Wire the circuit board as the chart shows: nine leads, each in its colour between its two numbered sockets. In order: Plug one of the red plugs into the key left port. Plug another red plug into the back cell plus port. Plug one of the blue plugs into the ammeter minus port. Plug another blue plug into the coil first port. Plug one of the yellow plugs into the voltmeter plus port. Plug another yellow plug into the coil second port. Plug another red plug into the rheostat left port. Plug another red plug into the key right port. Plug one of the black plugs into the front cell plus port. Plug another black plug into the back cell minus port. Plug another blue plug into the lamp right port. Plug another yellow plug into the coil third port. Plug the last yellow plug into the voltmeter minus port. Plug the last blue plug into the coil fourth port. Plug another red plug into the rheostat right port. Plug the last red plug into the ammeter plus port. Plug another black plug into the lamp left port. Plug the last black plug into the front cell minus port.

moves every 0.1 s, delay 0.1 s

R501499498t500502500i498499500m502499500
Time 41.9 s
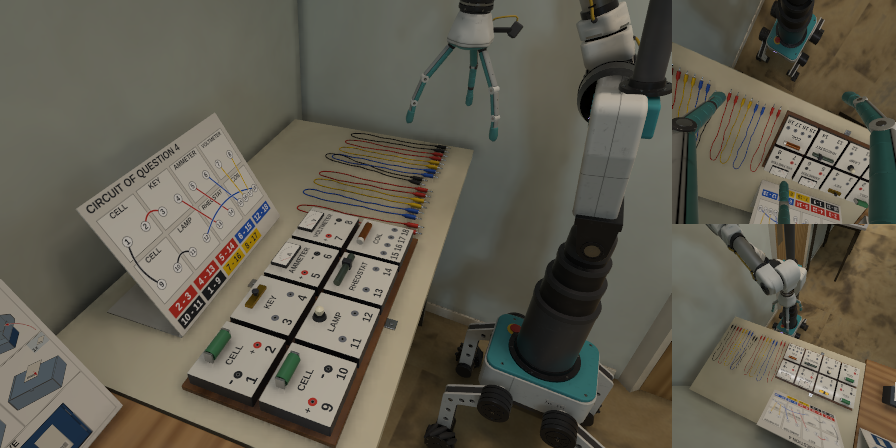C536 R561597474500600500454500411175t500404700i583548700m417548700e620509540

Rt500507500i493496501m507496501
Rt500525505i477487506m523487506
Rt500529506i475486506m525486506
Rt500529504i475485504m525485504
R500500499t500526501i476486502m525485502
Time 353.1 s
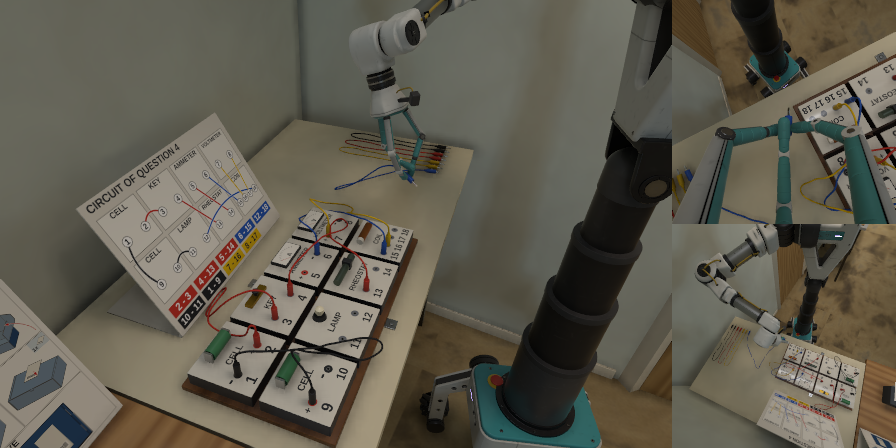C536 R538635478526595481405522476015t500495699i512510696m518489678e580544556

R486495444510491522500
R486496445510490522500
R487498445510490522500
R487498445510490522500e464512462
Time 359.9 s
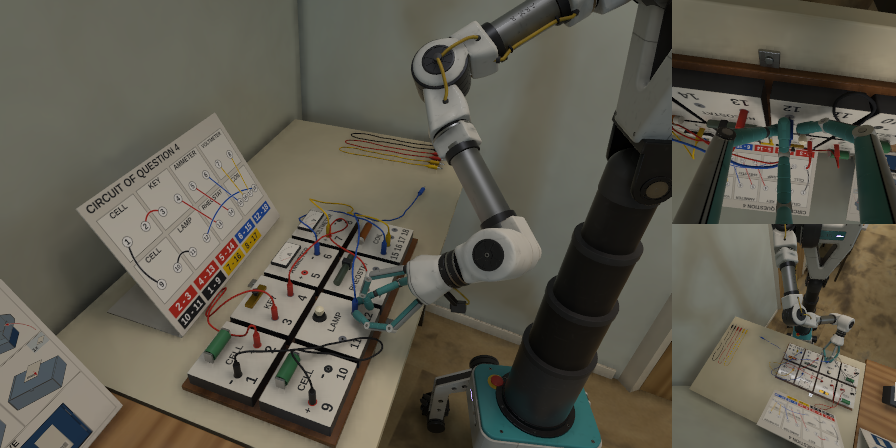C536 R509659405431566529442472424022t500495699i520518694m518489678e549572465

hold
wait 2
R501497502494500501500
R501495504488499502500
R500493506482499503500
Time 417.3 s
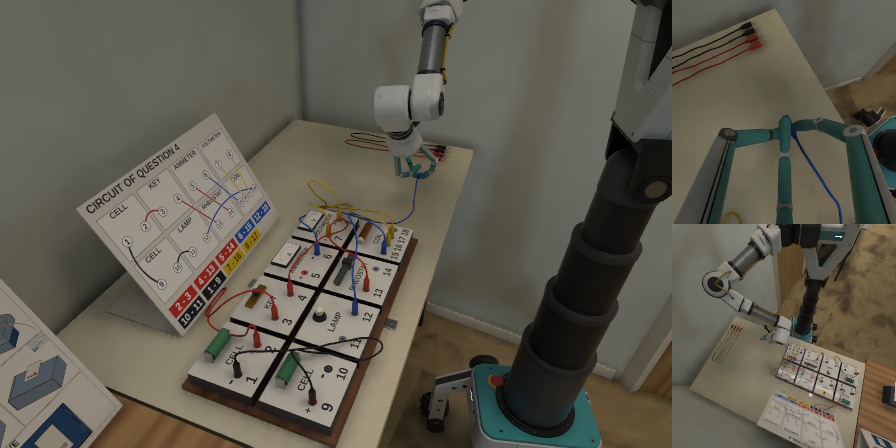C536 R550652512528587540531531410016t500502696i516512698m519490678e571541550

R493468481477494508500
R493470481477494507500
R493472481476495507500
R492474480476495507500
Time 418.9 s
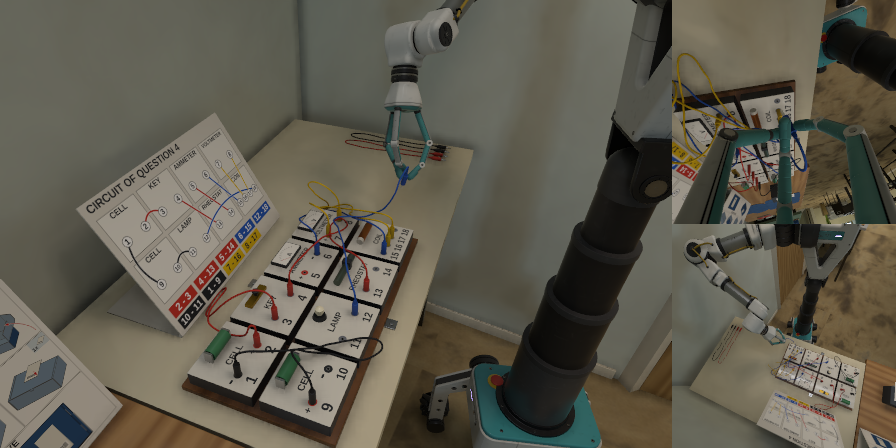C536 R535636476497584445556456430016t500502696i516512698m519490678e601535568

R491537479480495507500
R494542486485497506500
R497540492e489523491
R500533495e490517492
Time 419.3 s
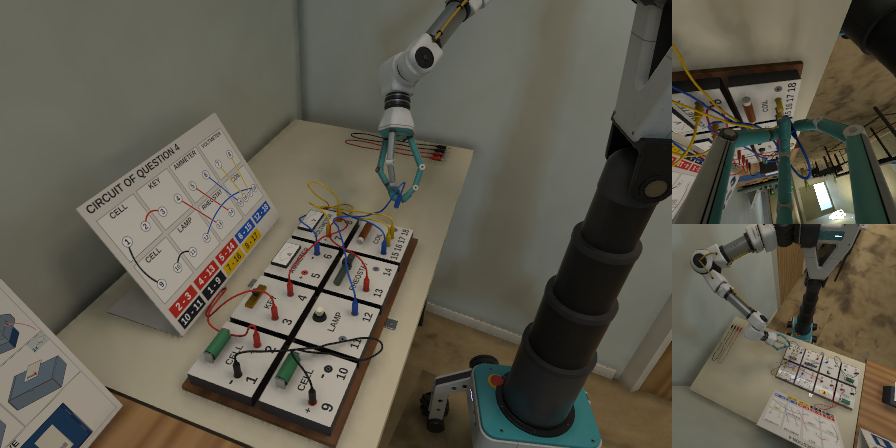C536 R532647470495571430562448442016t500503696i517512698m519490678e597543565

R501523497
hold
hold
hold
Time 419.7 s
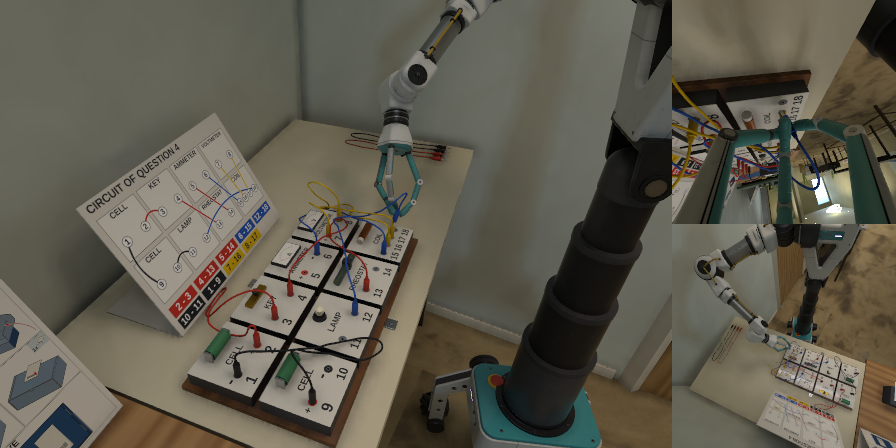C536 R532653469494571430563448442016t500503696i517512698m519490678e595546563

hold
hold
R499501499500500494500
R498502499501500488500
R496503498501500485500
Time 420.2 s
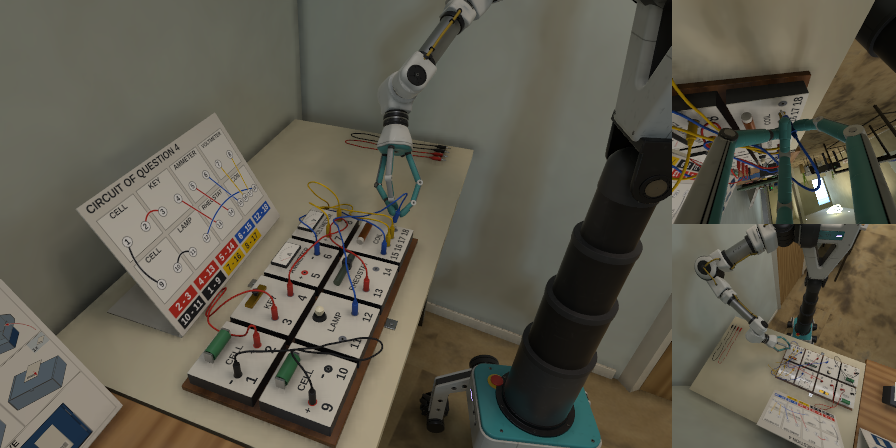C536 R532654470498571430560445442016t500503696i517512698m519490678e593547562

R496502498501500484500
R497502498501500487500
R499501499501500489500
R500502499
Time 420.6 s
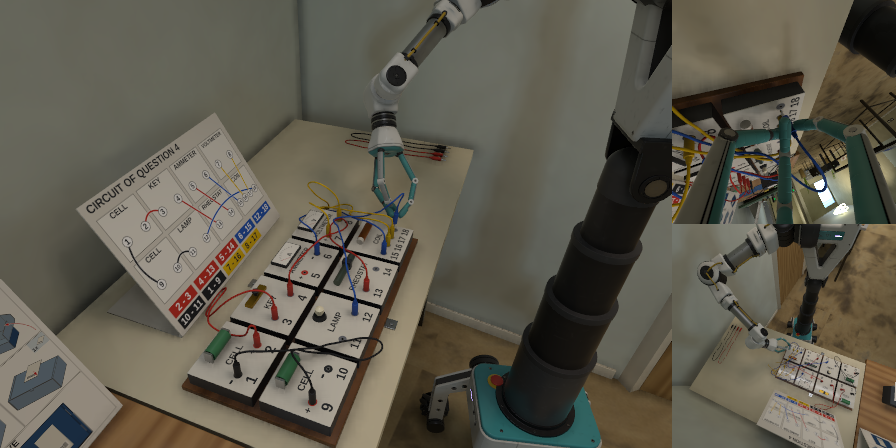C536 R531655469509571430551437442016t500503696i517512698m519490678e587548559

R501503499
R501504499
R501504499
R501503498
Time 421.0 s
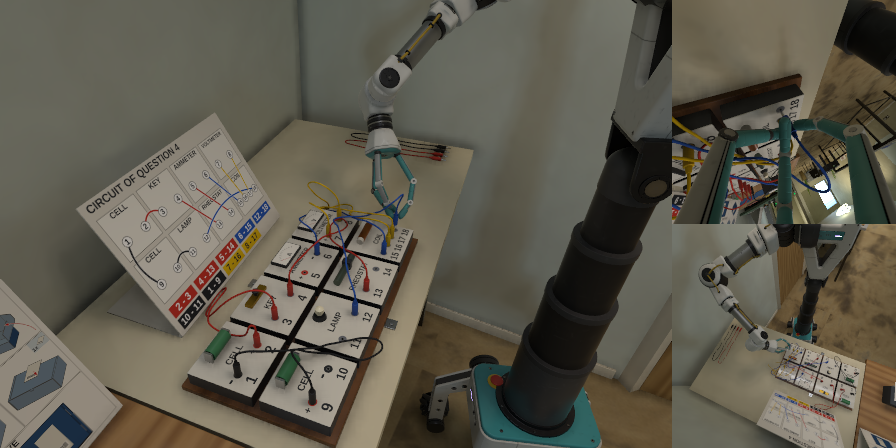C536 R531656469511571431549435441016t500503696i517511698m519490678e586549558

R501504499500500500500
R500506499
R500508500
R500508500
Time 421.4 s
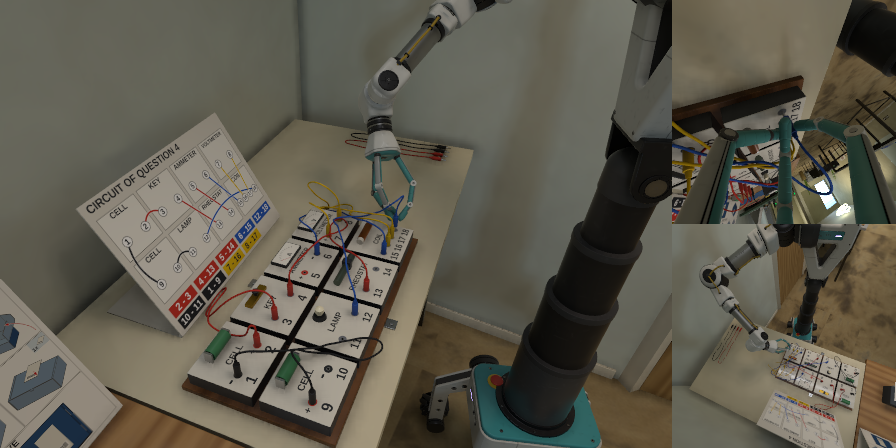C536 R531658470511571430549435442018t500504695i516514698m519491678e586550557

R501507500
hold
hold
hold
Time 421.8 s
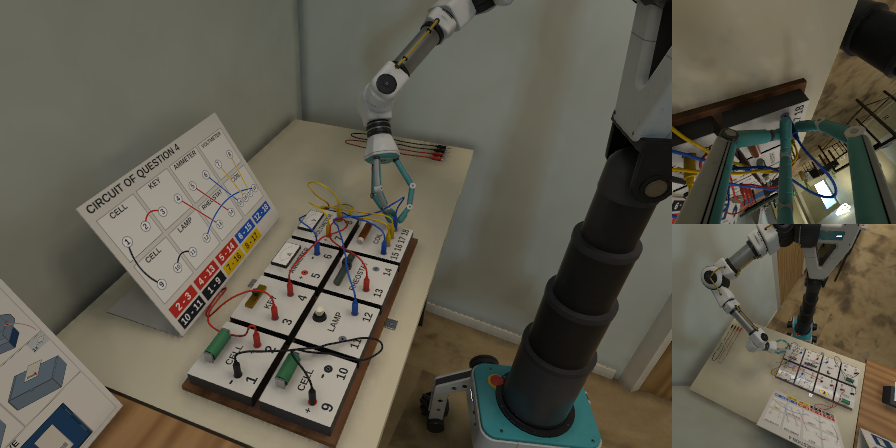C536 R531659470511571430549435442019t500505695i516514698m519491678e585551557

Rt500491504i503501500
Rt500487505i504502500
Rt500484506i505503500
Rt500494502i503502500
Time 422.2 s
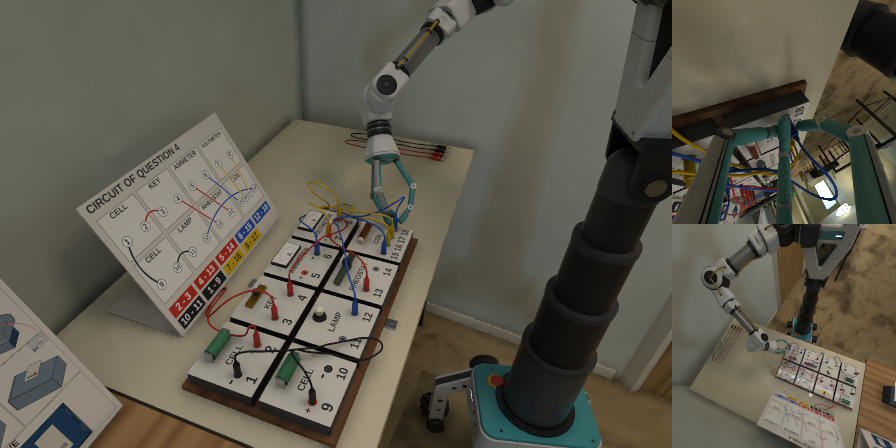C536 R531660470511571430549435442024t500492700i520516698m518490678e585551557

Rt500504499i501498501
Rt500508497i500496501
Rt500507497i500496501
Rt500503499i500498501
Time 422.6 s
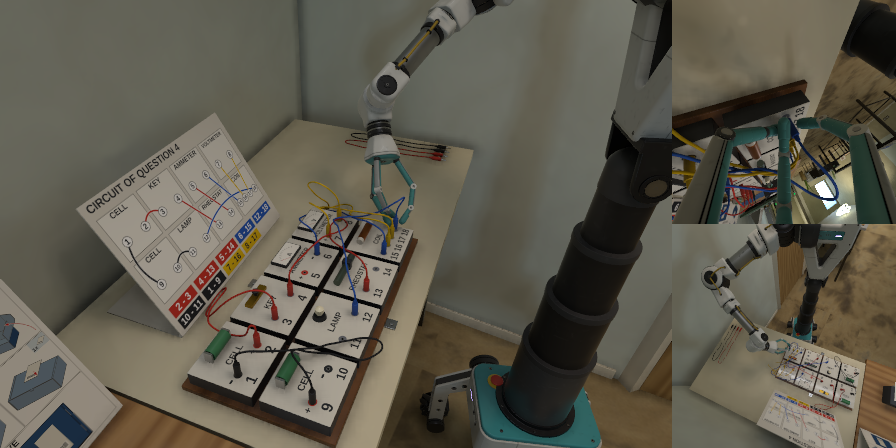C536 R531660470511571430549435442020t500497698i521513699m518490678e585551557

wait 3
R500495498500500502500e501496502
R500491497500500504500e503494504
R501487497500500506500e508492507
R503486497499500507500e511492509
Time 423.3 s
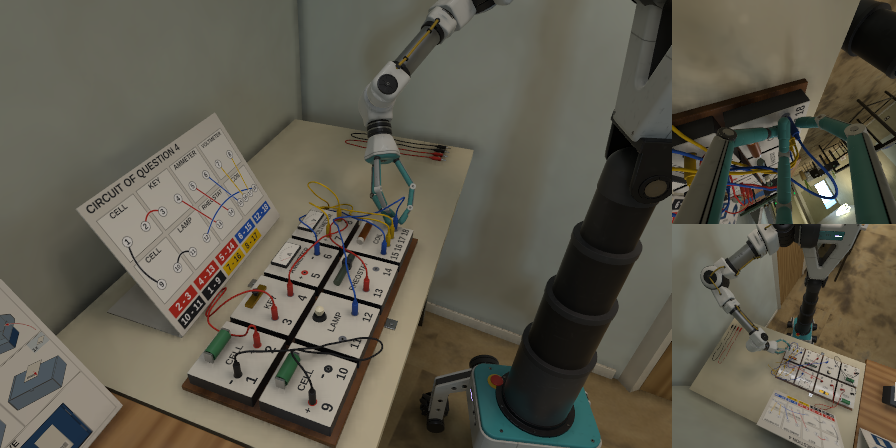C536 R531659470509571430550436442019t500498698i522513699m518490678e586550558

R505488498499500507500
R506491498499500506500
R505494498
R503497498500500503500
